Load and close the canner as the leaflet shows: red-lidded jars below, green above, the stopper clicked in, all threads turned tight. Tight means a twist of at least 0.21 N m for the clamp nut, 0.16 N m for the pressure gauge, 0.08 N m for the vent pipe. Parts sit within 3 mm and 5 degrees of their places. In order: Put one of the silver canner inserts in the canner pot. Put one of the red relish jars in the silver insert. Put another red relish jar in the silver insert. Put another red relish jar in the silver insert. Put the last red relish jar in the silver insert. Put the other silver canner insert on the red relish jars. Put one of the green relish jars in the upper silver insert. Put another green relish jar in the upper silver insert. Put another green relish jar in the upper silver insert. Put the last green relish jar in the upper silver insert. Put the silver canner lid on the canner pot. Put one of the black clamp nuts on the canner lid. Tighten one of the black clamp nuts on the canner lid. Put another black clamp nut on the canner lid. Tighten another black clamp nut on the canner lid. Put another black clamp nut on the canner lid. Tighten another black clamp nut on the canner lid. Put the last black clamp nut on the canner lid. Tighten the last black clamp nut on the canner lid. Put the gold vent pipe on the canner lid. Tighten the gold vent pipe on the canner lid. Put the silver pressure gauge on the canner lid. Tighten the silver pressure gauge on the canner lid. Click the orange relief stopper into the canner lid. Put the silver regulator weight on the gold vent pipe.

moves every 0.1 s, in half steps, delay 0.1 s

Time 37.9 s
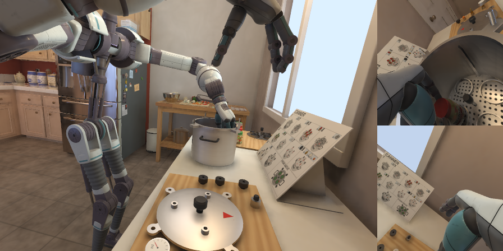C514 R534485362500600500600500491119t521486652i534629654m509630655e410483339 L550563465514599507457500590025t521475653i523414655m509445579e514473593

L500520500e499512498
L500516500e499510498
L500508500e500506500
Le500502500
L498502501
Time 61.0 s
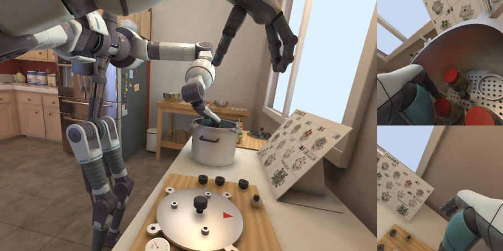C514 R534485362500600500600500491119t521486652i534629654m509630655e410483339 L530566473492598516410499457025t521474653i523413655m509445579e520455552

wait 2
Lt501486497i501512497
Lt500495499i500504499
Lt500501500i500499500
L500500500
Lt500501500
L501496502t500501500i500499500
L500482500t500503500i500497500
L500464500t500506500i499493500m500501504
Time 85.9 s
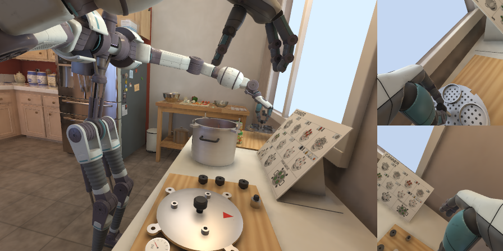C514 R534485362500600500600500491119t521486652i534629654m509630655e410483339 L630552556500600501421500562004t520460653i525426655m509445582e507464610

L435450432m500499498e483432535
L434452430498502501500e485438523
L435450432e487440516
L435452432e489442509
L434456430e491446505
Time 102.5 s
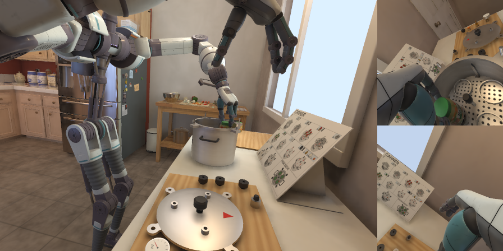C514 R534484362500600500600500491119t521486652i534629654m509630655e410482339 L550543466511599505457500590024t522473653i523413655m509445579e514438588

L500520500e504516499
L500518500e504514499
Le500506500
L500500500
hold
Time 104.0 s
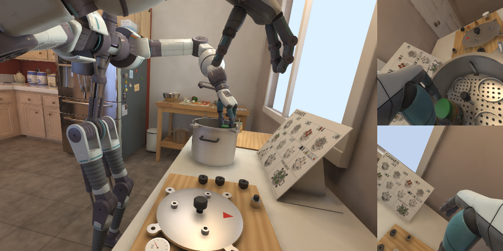C514 R534485362500600500600500491119t521486652i534629654m509630655e410483339 L550543466511599505457500590032t522478653i522407655m509445580e514438588

L500434503498500501500t500503500i499496500m500500507e486448509
L503424519m500500508
L508426540498498504500t500499500m500500506
L514456572498496507500m499500505
L517490595496496508500e467498582
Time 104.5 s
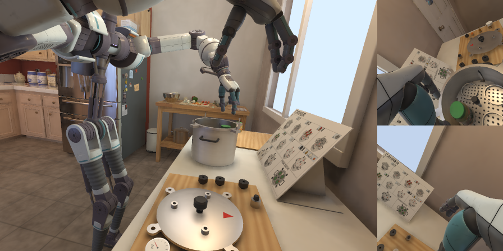C514 R534485362500600500600500491119t521486652i534629654m509630655e410483339 L552526474509600504455501589036t522481653i521403655m509445591e508427598

L519516604495498509500e467520588
L521526603495498509500m500500501e465554595
L521534600496496508500e465562589
L518540600496496508500e464550575
L516544596496496508500e464542566
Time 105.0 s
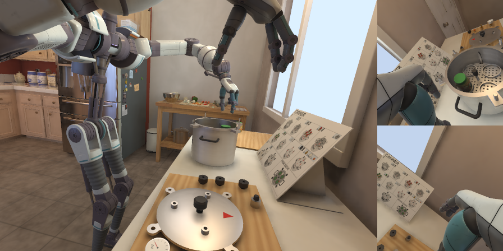C514 R534485363500600500600500491119t521486652i534629654m509630655e410483339 L556534502501600499453501588036t522481653i521403655m508446593e498439622

L520536595496496508500e461538562
L517546598498496510500e462542558
L518542597498496507500e461540553
L518542597498496507500e462542548
L519538594495498507500e464538544
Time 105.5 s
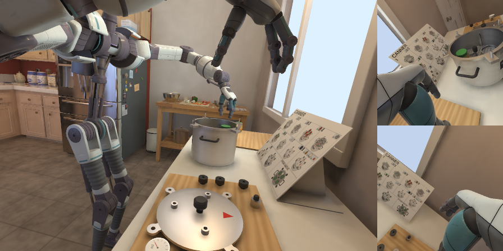C514 R534485362500600500600500491119t521486652i534629654m509630655e410483339 L561545528494600496450500586036t522481653i521403655m508446593e488450637

L517538585495498507500
L512540573498498507500
L511534551500498503500
L506538529500498503500
L502536512
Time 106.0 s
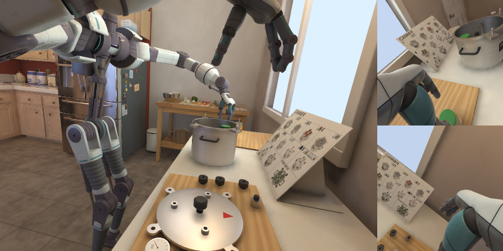C514 R534485362500600500600500491119t521486652i534629654m509630655e410483339 L564555545490599493448500585036t522481653i521403655m508446593e482458644

L501526502
hold
L500504500
hold
hold
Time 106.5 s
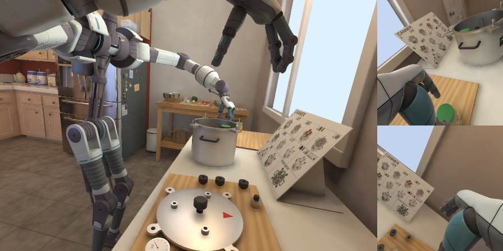C514 R534485362500600500600500491119t521486652i534629654m509630655e410483339 L564559546490599493448500585036t522481653i521403655m508446593e483460643

L500512500e503496495
L503524500
L503528500
L498530501
L500522500
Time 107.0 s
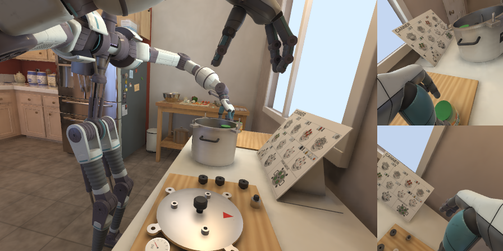C514 R534485362500600500600500491119t521486652i534629654m509630655e410483339 L565564546489599493448500585036t522481653i521403655m508446593e484462642

L502514499
L500510500
hold
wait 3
Lt500497500i500504500
Lt500495500i501505500
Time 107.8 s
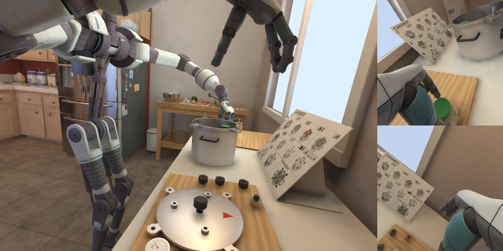C514 R534485362500600500600500491119t521486652i534629654m509630655e410482339 L565567546490599493448500585035t522480653i521404655m508446593e484463641

Li501506500
Lt500496500i501506500
Lt500496500i500506500
Lt500501500i500506500
Lt500500499i500502500
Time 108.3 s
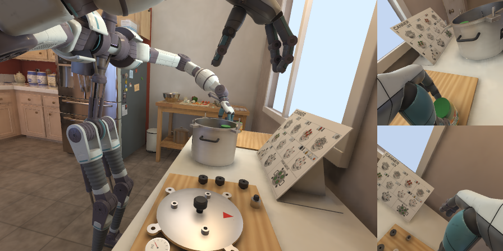C514 R534485362500600500600500491119t521486652i534629654m509630655e410482339 L565566546490599493448500585028t522477653i522412655m508446593e484463641

Lt500493499i501507498m500500498
Lt501485498i502513497m500501496
Lt501481497i502517496
L500490500t501483497m500500496
L500476500t501482497i502518496m500500496
L499456496m500500496
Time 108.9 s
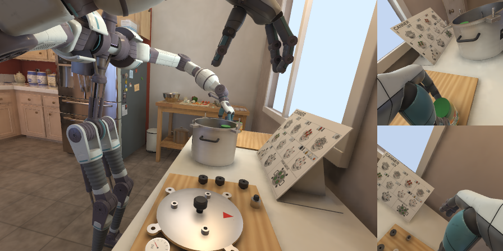C514 R534485362500600500600500491119t521486652i534629654m509630655e410482339 L565564546490599493448500585025t521474653i522413655m508446587e484462642

L494438490m500500496e494468508
L487428472e497460503
L479426450500502500500m500500496e503462495
L472428432e511460488
L465436425501502502500m500499497e517462480
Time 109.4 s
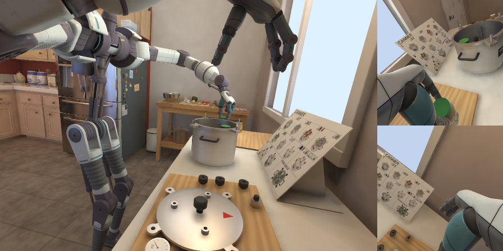C514 R534484362500600500600500491119t521486652i534629654m509630655e410482339 L561546536490599493449501586024t521474653i522413655m508446581e484452642

L464438420501504502500e520464478
L467428420e518458475
L463438422m500499499e521462472
L466434422498502501500e521458469
L464438423498504501500e523458465
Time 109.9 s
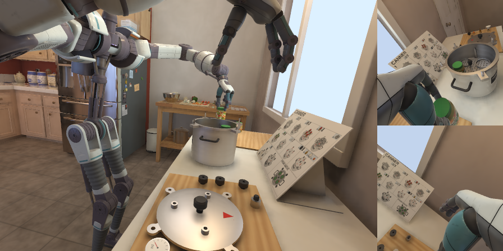C514 R534485362500600500600500491119t521486652i534629654m509630655e410483339 L551529514490599494450500587025t521474653i522413655m508444579e489441634

L466436422500504500500
L464436420
L463440419498502501500e524456454
L462450414498504501500e527456446
L461464410e531462437
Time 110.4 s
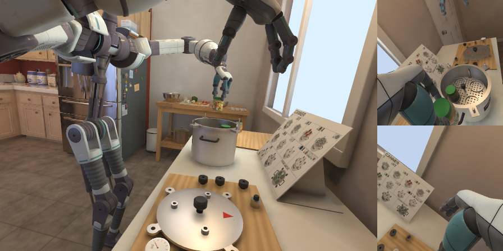C514 R534485362500600500600500491119t521486652i534629654m509630655e410483339 L541513492489599494453500588025t521474653i522413655m508444579e496429622

L459482404500502500500e535468429
L457498403500504500500e535472421
L459508404e536478418
L459512404499502498500e534484416
L460518411e531490416
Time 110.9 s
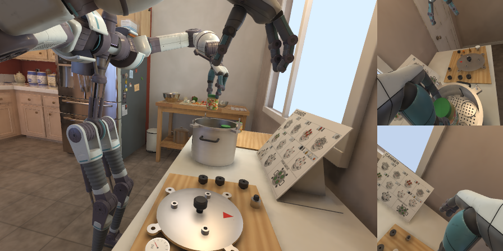C514 R534485362500600500600500491119t521486652i534629654m509630655e410483339 L529513466489599495455499589025t521474653i522413655m508444579e506422600

L464516420497502500500e525490424
L474520441
L483536467500502500500
L494536487
L499528498
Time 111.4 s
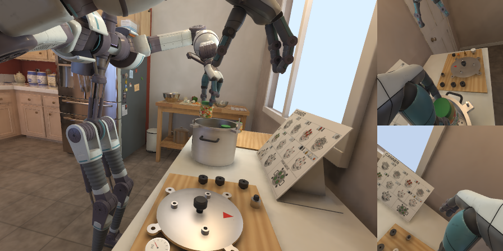C514 R534485362500600500600500491119t521486652i534629654m509630655e410483339 L523521452489599495457499590025t521474653i522413655m508444579e511424585

L500518503
hold
hold
L499498498
hold
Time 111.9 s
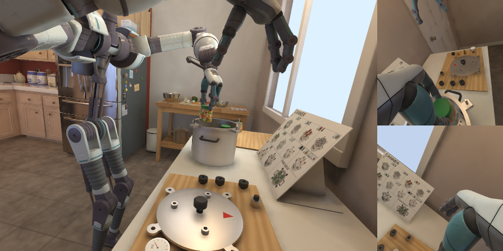C514 R534485362500600500600500491119t521486652i534629654m509630655e410483339 L523523452489599495457500590025t521474653i522413655m508444579e512425585

hold
hold
L501498502
hold
hold
hold
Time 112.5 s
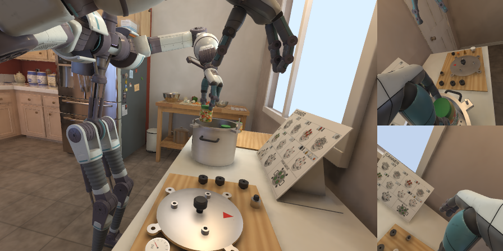C514 R534485362500600500600500491119t521486652i534629654m509630655e410483339 L523523452489599495457500590025t521474653i522413655m508444579e512425586

L502514499
L502530499500500503500e507514489
L502548499e510524487
L502556499e511534488
L500562500e512540490
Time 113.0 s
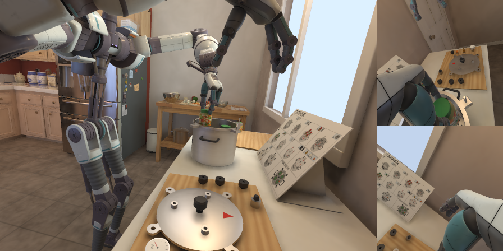C514 R534485362500600500600500491119t521486652i534629654m509630655e410482339 L523531452488599495457499590025t521474653i522413655m508444579e514430583

L498556501500500500500e511538491
L500542500e508530494
L500530500e505522496
L500526500
L500522500
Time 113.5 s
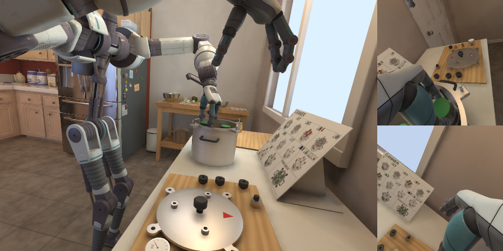C514 R534485362500600500600500491119t521486652i534629654m509630655e410483339 L523544452487599495457499590025t521474653i522413655m508444579e516438581

L500518500
L500516500
hold
L498502501
hold
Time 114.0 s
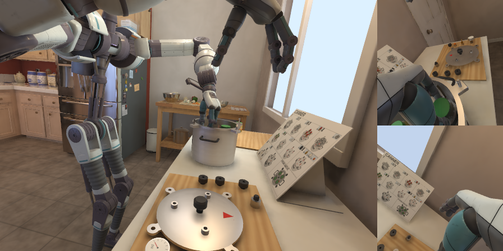C514 R534485362500600500600500491119t521486652i534629654m509630655e410483339 L523548452488599495457499590025t521474653i522413655m508444579e516441581

hold
Lt502487497i502513497
L500500500t501495499i501505499
L500498500t500501500i500499500
hold
Lt500501500
L500494500i500499500
L500482500t500503500i499497500
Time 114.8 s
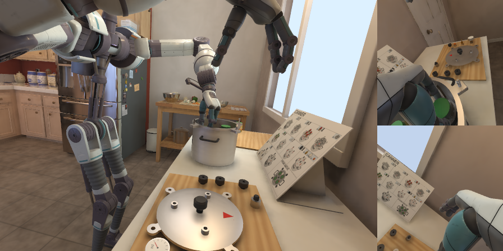C514 R534485362500600500600500491119t521486652i534629654m509630655e410483339 L523547452487599495457499590029t521477653i522411655m508444579e516441581

L500466500t500506500i499492500m500501504
L500446500m500500507e491456502
L503432503t500502500i500496500m500500507e487444506
L507422518m500500507e481444524
L515424537503498500500m500501506e475450542
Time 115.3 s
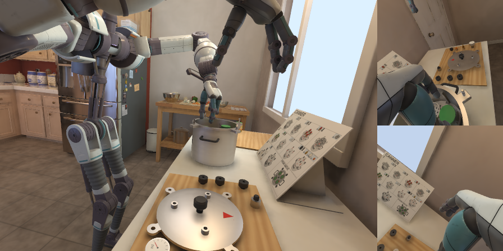C514 R534485362500600500600500491119t521486652i534629654m509630655e410483339 L524532454488599495457499590037t521481653i521403655m508445587e513430585

L526452565503494497500m500501505e474468559
L536482587503492497500e471486574
L538502598504494499500m500500502e470500580
L543498597505494496500e466500578
L540500597505492496500e465502576
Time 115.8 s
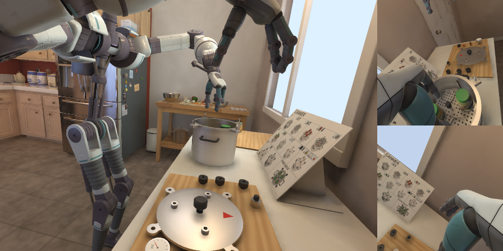C514 R534485363500600500600500491119t521486652i534629654m509630655e410482339 L534525476491600497451498587036t521481653i522403655m508446593e505426604

L538502596505492496500e464524582
L538504596505494496500e464542585
L540506597505494496500e461534577
L538516598505492496500e460522565
L540518594503492495500e459532563
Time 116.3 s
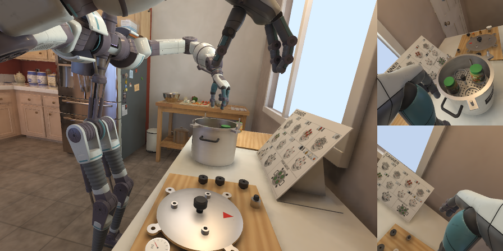C514 R534485362500600500600500491119t521486652i534629654m509630655e410483339 L544527503495600500445498584036t521481653i522403655m508446593e494433626

L539524593505494496500e461546562
L538530596505494496500e463542555
L540526594503492495500e460526549
L539526593503492495500e462520542
L539526593505494496500e464518538
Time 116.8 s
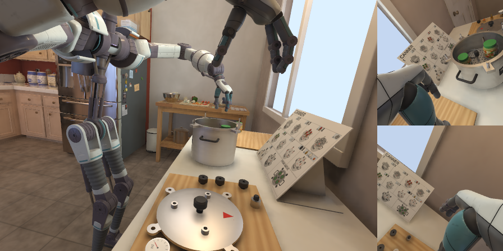C514 R534484362500600500600500491119t521486652i534629654m509630655e410482339 L556534529499600502440498580036t521481653i522403655m508446593e483443641

L537528594503494497500e466520537
L540524594502492496500e464530535
L540526594503492495500e464540535
L540524594503494495500e466530531
L537530594503494495500e472522523
